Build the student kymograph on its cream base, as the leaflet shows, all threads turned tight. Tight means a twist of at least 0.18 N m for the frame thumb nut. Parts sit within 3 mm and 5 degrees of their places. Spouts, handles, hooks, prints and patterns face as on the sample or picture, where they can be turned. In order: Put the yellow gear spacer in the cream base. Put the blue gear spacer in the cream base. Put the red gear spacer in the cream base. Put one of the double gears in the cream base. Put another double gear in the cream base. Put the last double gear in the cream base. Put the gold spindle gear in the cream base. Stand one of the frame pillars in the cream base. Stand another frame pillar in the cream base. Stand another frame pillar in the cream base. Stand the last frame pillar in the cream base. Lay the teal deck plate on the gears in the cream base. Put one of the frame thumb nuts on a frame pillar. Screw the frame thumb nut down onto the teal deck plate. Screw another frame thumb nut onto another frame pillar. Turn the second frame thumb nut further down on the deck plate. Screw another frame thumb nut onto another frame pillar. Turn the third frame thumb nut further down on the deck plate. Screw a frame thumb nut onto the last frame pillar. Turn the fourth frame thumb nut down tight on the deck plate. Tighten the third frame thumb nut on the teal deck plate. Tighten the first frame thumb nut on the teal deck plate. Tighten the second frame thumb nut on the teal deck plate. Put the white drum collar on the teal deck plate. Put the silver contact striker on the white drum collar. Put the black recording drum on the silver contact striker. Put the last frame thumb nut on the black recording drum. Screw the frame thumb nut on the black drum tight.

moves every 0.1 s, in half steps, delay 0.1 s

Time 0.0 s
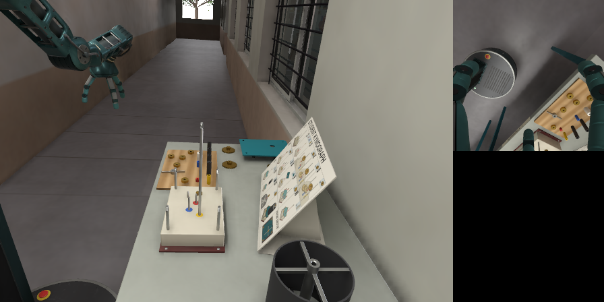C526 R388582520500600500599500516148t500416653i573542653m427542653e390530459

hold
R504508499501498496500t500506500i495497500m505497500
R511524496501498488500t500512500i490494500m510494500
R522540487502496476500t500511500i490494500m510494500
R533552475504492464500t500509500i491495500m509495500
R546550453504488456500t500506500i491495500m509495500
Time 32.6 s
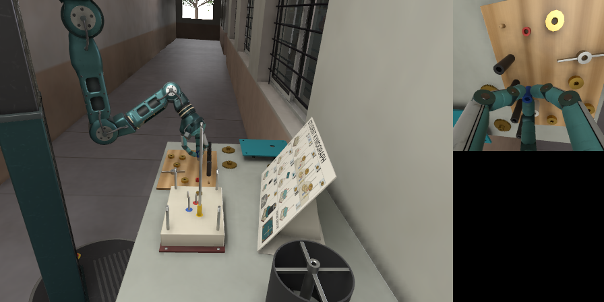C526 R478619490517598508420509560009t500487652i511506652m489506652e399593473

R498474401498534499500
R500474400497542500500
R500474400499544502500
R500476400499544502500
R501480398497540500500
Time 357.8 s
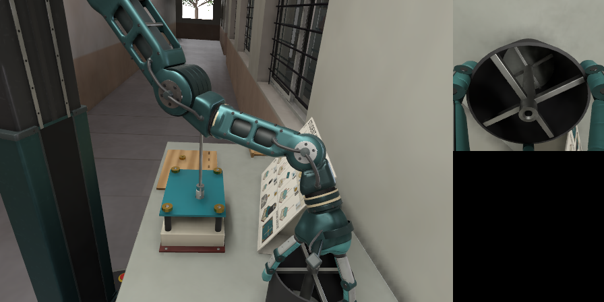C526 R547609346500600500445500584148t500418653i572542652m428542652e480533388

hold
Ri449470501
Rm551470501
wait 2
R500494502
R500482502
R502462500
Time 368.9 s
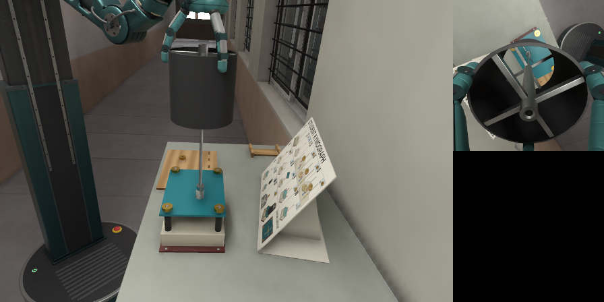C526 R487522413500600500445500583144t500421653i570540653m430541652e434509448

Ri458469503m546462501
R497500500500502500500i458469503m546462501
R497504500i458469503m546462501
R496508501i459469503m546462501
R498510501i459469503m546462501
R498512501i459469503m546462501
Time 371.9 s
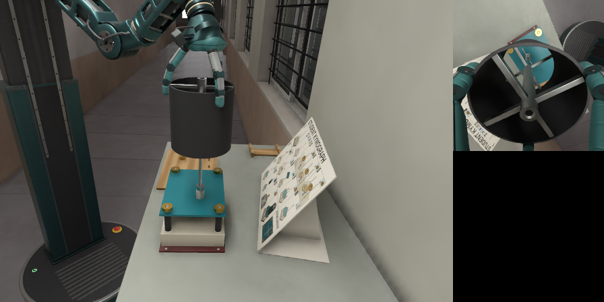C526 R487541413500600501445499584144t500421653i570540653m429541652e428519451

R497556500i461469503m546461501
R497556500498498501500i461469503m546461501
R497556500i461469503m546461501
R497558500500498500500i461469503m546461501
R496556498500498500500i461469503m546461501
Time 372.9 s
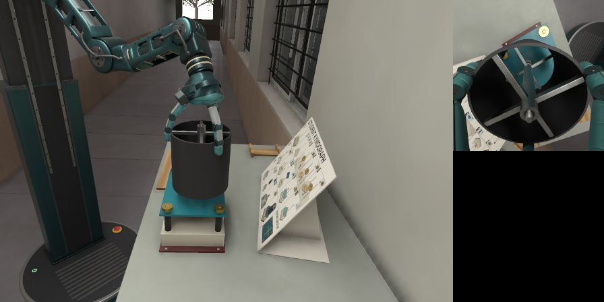C526 R487569413499600500443499582144t500421653i570540653m429541652e420529454

Rt499540503i462469503m546460500
Rt499540503i462469503m546460500
R496496498t499540503i462469503m546460500
Rt499540503i462469503m546460500
R496498498t499517503i479484505m522482505
Rt500502500i498498501m502498501
Rt500499500i501500500m500500501
Rt500499501i501501501m500500501
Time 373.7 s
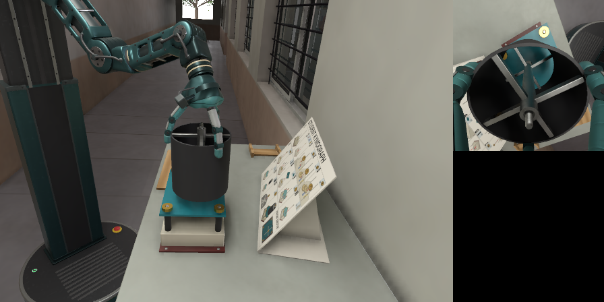C526 R487570413499600500443499582148t500419652i572541652m427542651e419530455

Ri501501500m500500501
Rt500499501i501501500m500500501
Rt500492497i506503496m496502498
Rt500486492i511506492m491505493
Rt500480486i515509489m489507490
Rt500481486i517510488m483510487
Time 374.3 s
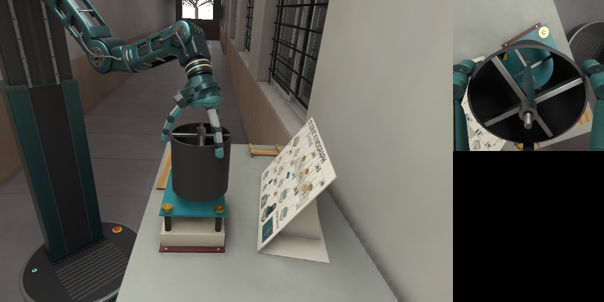C526 R486570413499600500443499582148t500407648i580546648m420546648e419530454

Rm487507491
Rt500494495
Rt500499498
Rt500500499
R500492500
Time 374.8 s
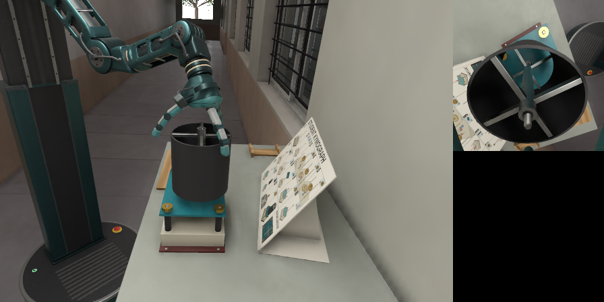C526 R487570413499600500443499582148t500392635i594554638m405555637e419530455

R500480500
R501464502
R501450502
R501442502
R501442502
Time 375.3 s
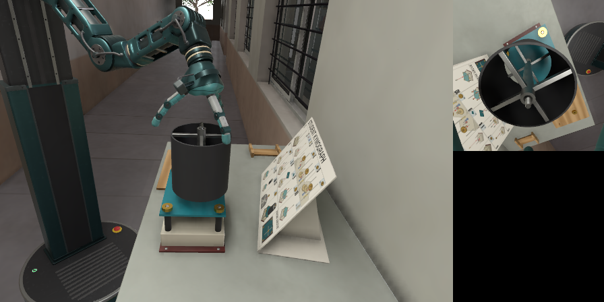C526 R487562413500600500443500582148t500392635i594554638m405555637e421528454

R500452500501498502500
R500464500
R500480500
hold
hold
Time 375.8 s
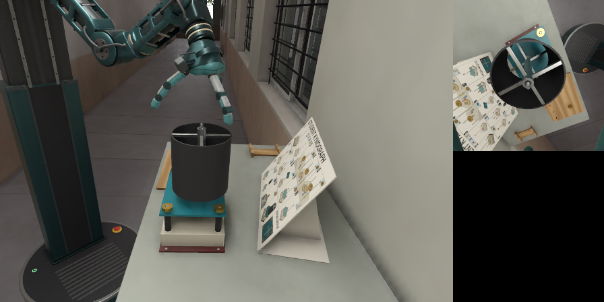C526 R487552413499600501442499582148t500392635i594554638m405555637e424524452

R500500500
hold
hold
R502502499
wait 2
R500500516500492500500t500501501i499499500m501499501
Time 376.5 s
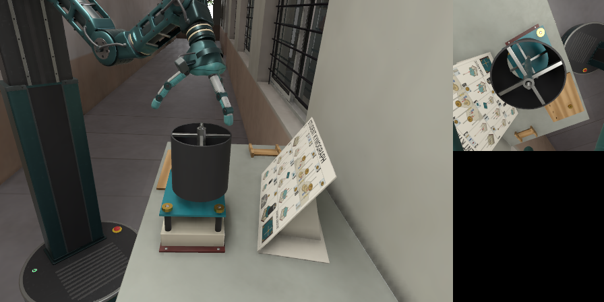C526 R487552413499600501442499581148t500392635i594554638m405555637e424524452

R497502534500482500500t500507506i494496504m507496504
R494506559500470500500t500512510i489494508m511493508
R492510582499460498500t500511509i489494508m511494508
R486522594499460498500t500511508i491495507m509495507
R480532596500464500500t500509506i491495506m510494507
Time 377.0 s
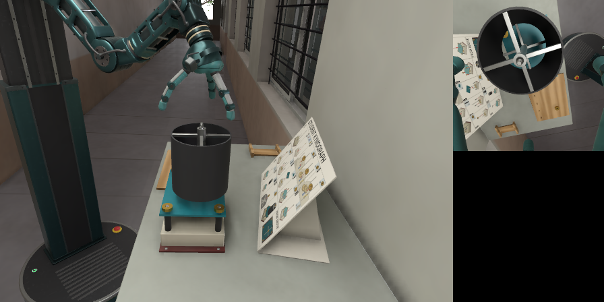C526 R485555430500600499422500562148t500405646i583548646m417548645e419532461

R476540594503470500500t500509506i489494507m511494507
R474546591503476500500t500508504i489494505m511494505
R472552590500478500500t500508503i490494503m510494503
R472552590500478500500t500508501i491495501m509495501
R474554588500482500500t500506500i490494500m510494500
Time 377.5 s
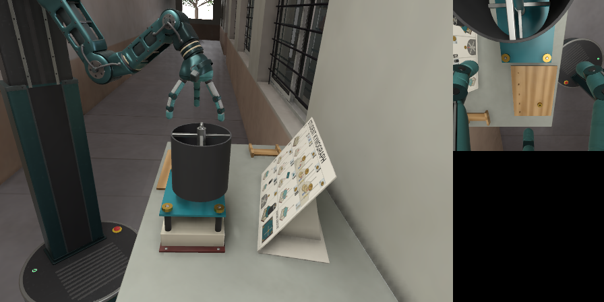C526 R478567455500600499409500541142t500418653i568539653m432539652e406543473

R474558586501486502500t500505500i490494500m510494500
R473562581503490500500t500507500i490494500m510494500
R474566578502494499500t500510500i490494500m511494500
R472568577500494500500t500510500i490494500m511494500
R472568577500494500500t500509500i490494500m511494500
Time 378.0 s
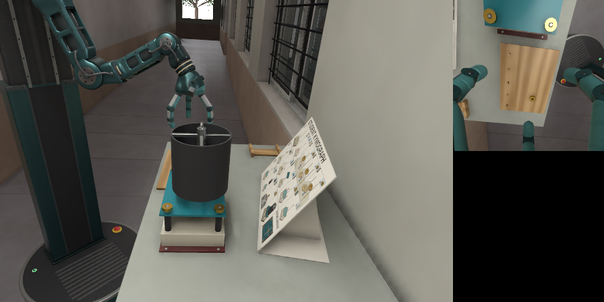C526 R472583475500600500406500533113t500430653i554531653m447531652e395548480

R474568578502494499500t500508500i490494500m511494500
R475568577502492499500t500509500i490494500m511494500
R475572574500488500500t500509500i490494500m510494500
R477576573500482500500t500510500i490494500m510494500
R480576570502474499500t500510500i490494500m510494500
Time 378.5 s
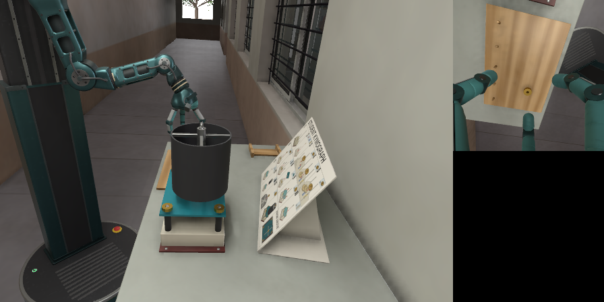C526 R465602496500600499403500525080t500443653i539522653m462522652e385551484

R480578568503470500500t500510500i489494500m510494500
R484576562502470499500t500512500i490494500m509495500
R486568558502472499500t500512500i495497500m504497500
R489552543502480499500t500512500i496498500m504498500
R493534526502486499500t500512500
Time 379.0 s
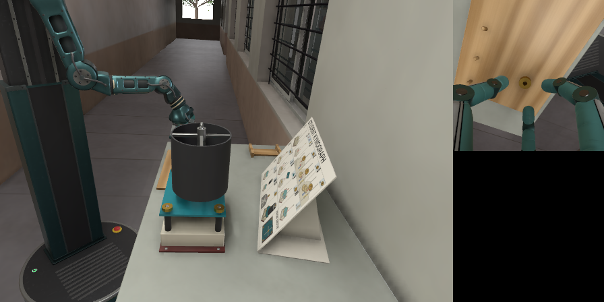C526 R460622514500600500400500498048t500463653i526515653m474515652e383551488

R496516514t500504499i493496498m507496498
Rt500514495i480488491m520489491
R500498500500500500500t500503500i501500500m499500500
Rt500510498i492495497m508496497
R502502499t500497502i511506504m489506504
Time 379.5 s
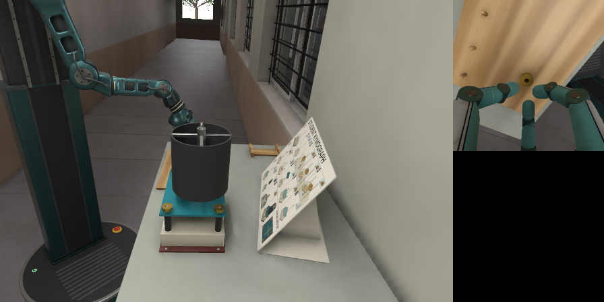C526 R460625516500600500400500494025t500474651i516509649m484509649e383551488

R502510499
R502520499t500495502m492505503
R501534502t500498501
R503542500
R501542502
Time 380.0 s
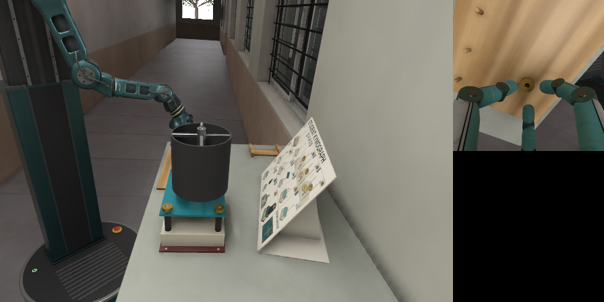C526 R460631516500600500400500494039t500472652i524514652m476514652e386550489

R501534502
R501522502
R499512498
R499506498
hold
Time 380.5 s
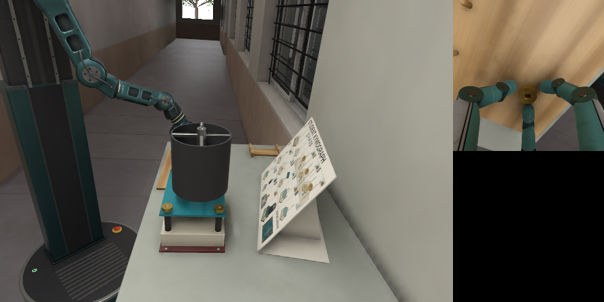C526 R460637516500600500400500494039t500472652i524514652m476514652e389550490

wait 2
Rt500505500i496498500m504498500
hold
Rt500505500m504498500
Rt500505500i496498500m504498500
Rt500505500i496498500m504498500
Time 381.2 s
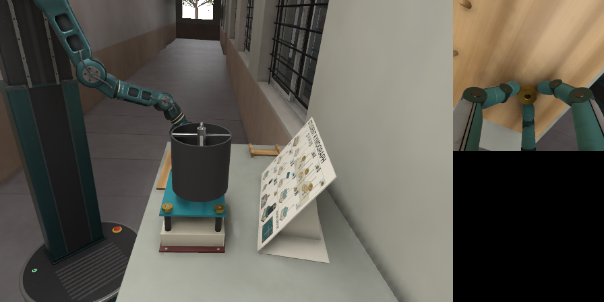C526 R460637516500600500400500494031t500477652i521512652m479512652e389550490

Rt500505500m504498500
Rt500499500i496498500m500500499
Rt500501499i499500500m502499499
R500500500t500505498i496497498m506497498
Rt500509497i492496496m510494496
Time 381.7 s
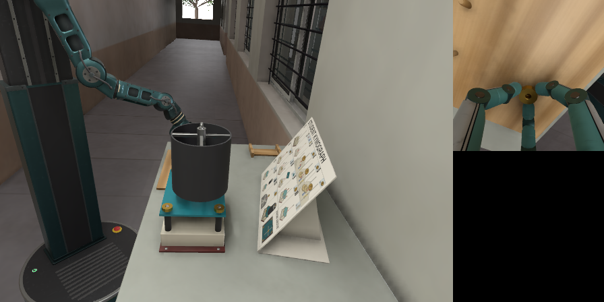C526 R460637516500600500400500494025t500479653i517510653m481511652e389550490

R500494500t500508497i493496496m508495496
R500484500
R501470494
R503454485500502500500
R509440467500504500500m507495497
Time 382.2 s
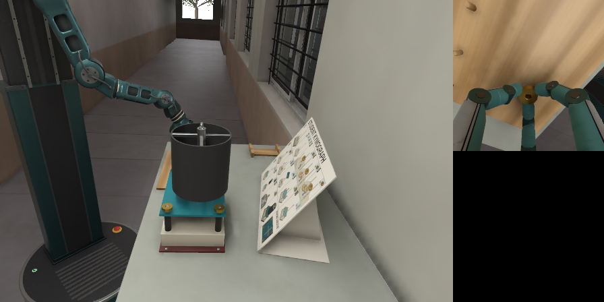C526 R460632515500600500400500495022t500481652i517510652m483510652e386551489

R514430447500508497500
R515428433501510494500i493496497m508495497
R517428426501510494500t500508496i492495496m510494495
R521426424501512494500t500509496i491494496m511493495
R519426422501514494500
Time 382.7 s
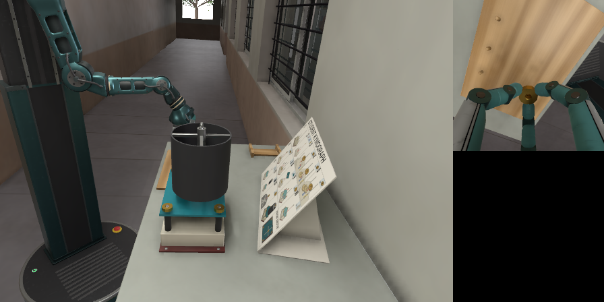C526 R464613499504600501400504503022t500481652i517510652m483510652e380552483

R519426422499520493500m510493495
R518428424498528491500m510493495
R519428422500538490500
R521428424500542490500
R521426424500544490500
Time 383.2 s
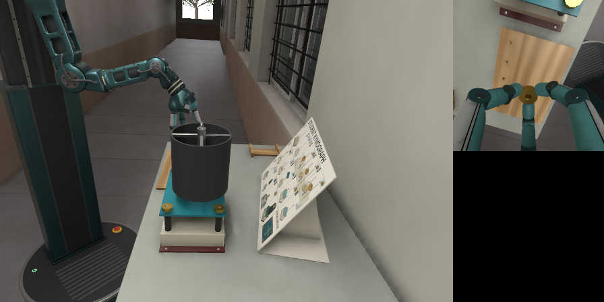C526 R470594478513599499405512528022t500481652i516510652m483510652e382552480

R521426424499542493500
R521428421499538496500
R521430421499532498500
R522432420500524500500
R523434417500514500500t500507497i495496497m506495497
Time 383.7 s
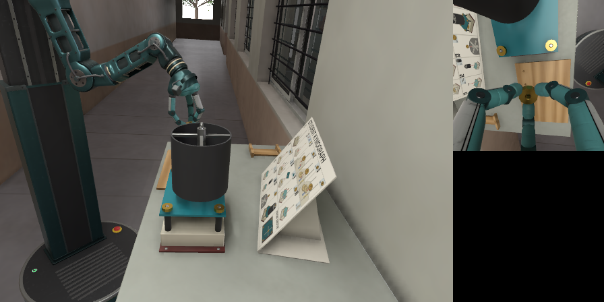C526 R475574457516598494421517559022t500481652i516510652m483510652e394548476

R523436414500510503500i495496497m506495497
R523438414500508503500i494496497m506495497
R523442411502510506500m507495497
R526448409506514511500m507495497
R528452408506518513500m507494497
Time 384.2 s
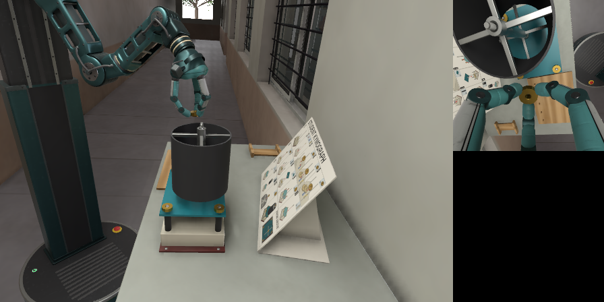C526 R481559436513599494426514566022t500481652i517510652m483510652e408541467

R526458412507520515500i494495497m507494496
R520468427509520514500t500508497i493495497m509493496
R514476447506514511500t500509496i491494496m510493495
R507486471502508506500t500508497i493495497m508493496
R502492490t500507497i494495497m507494496
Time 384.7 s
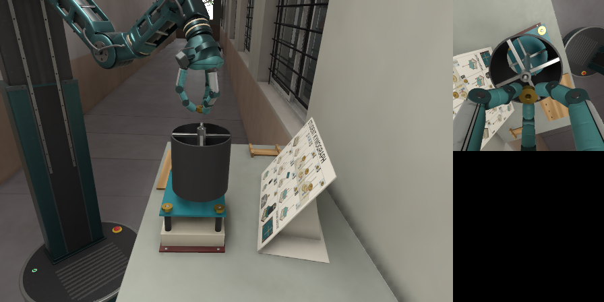C526 R487549414500600501438499578022t500481652i517510652m483510652e424523452

R500498500i495496497m506494496
Ri495496497m506494496
Ri495496497m506494497
Ri494495497m506494497
R500502500i494495497m506494497
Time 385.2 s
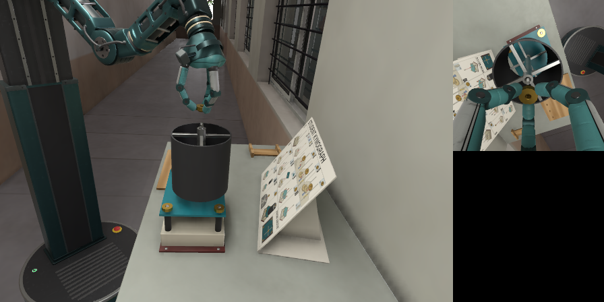C526 R487548414500600500438499579022t500481652i517510652m483510652e424523452

R500514500i495495498m507494497
R501526502i495495498m507494497
R501532502i495495498m506494497
R500532500497500500500i494495497m506494496
R500526500i494495497m506494497
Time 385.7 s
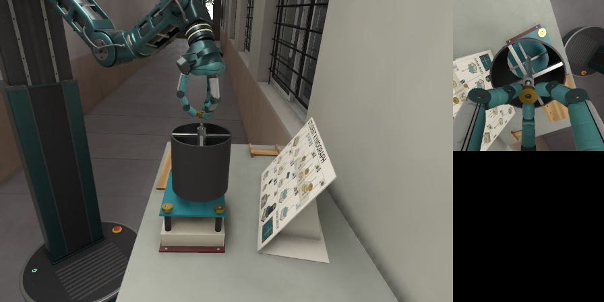C526 R487554414500600500438499579022t500481652i517510652m483510652e423526453

R500520500i494495497m506494497
R500514500i494495497m506494497
R499510498i494495497m506494497
Ri495495497m506494497
Ri494495496m507493496
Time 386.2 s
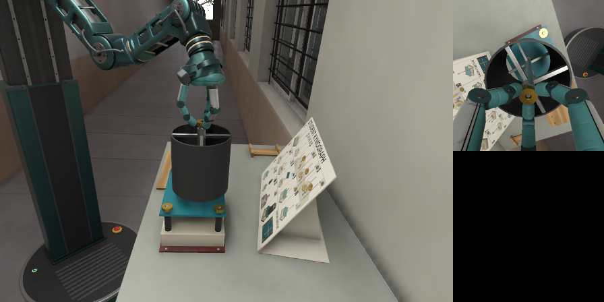C526 R487558414500600499438500579022t500481652i517510652m483510652e422527454

Ri495495497m507494496
Ri495495497m507494496
R500502500500502500500t500508497i493494497m508493496
R502502499500520500500t500509496i492494496m509492495
R500502497500542500500i491493496m510492495
R499502498500570500500i491493495m510492495
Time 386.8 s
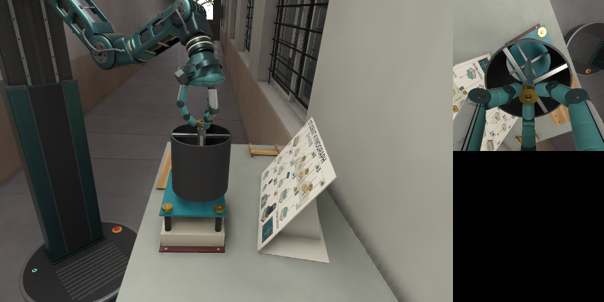C526 R487558414500600499446500584022t500482652i517510652m483510652e422527454

R500502500501596502500i491493495m510492495
R502502499501608502500i492494496m510491495
R502502499500602500500i492494496m509492495
R500500497497566500500i492494496m509492495
Ri491493495m509492495
